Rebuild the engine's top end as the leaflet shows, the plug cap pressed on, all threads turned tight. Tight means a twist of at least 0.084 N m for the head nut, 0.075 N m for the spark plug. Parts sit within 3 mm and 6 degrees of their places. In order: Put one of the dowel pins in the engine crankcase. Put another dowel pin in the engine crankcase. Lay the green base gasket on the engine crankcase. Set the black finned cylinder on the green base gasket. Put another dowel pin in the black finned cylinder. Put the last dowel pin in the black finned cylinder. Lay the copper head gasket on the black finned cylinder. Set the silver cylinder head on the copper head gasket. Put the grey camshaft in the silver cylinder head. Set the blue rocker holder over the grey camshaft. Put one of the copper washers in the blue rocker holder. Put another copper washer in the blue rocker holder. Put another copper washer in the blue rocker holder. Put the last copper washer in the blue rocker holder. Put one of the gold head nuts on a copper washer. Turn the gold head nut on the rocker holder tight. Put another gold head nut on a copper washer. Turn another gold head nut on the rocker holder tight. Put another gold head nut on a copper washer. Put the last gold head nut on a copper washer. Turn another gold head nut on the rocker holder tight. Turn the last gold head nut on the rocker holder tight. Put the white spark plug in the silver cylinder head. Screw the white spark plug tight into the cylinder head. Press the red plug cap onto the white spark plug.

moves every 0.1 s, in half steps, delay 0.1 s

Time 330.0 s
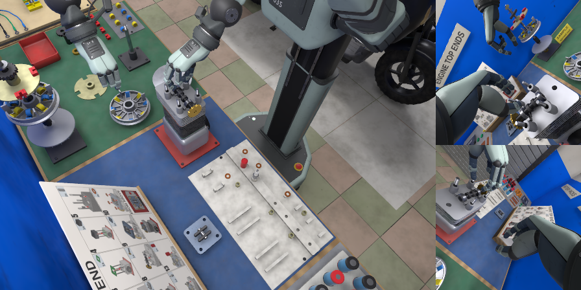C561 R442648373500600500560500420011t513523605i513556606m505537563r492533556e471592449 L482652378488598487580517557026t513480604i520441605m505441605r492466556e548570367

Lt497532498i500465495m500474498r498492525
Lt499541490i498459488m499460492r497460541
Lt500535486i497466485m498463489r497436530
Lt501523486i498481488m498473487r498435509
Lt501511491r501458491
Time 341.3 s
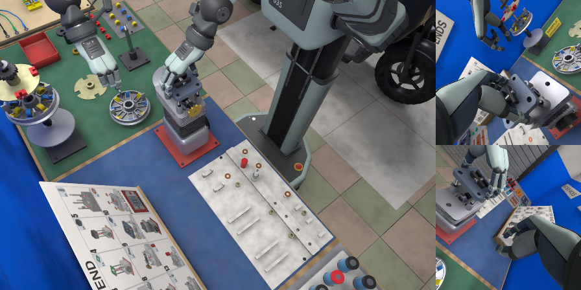C561 R442648373500600500560500420011t513523605i513556606m505537563r492533556e471592449 L482654379502600498581500559075t512505605i517417606m504417606r489417602e549570365

L504512502
L504506502500500500500
hold
hold
L504510500
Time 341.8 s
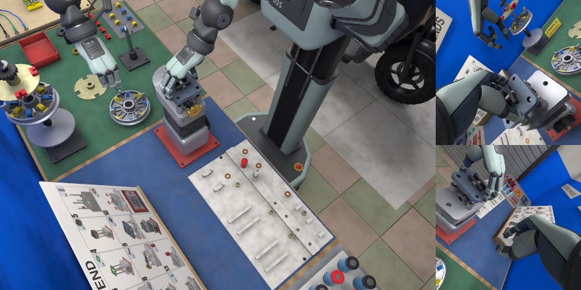C561 R442648373500600500560500420011t513523605i513556606m505537563r492533556e471592449 L482656379500600499581500559075t512505605i518417606m504417606r489417602e548572364

L503522499
L503524499
L503518499
L504508500
hold
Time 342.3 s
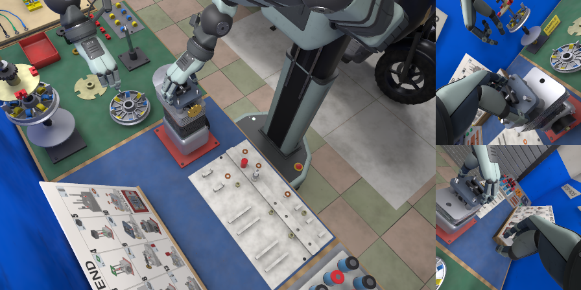C561 R442648373500600500560500420011t513523605i513556606m505537563r492533556e471592449 L482661379500600499581500559075t512505605i518417606m504417606r489417602e546574364

hold
L504500500t500487502i500508501m500504500r500502500
Lt499500500i499500500m500501500r499500500
Lt500501500i500499500m500499500r500499500
Li500499500
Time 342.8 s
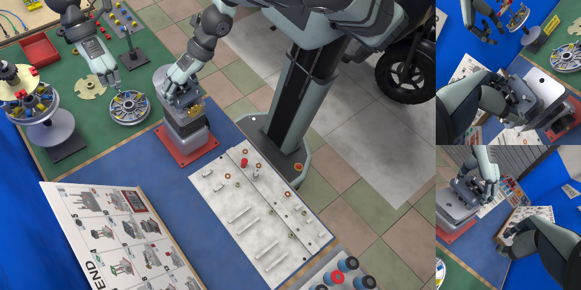C561 R442648373500600500560500420011t513523605i513556606m505537563r492533556e471592449 L482661379500600499581500559078t512507604i517416605m504416605r489416602e546574364

Lm500499500r500499500
Lt500499500i500499500m500499500r500498500
Lt500503499i500496499m500495500r500495500
Lt500505498i500495498m500495499r500494499
L502500501i500497499m500496499
hold
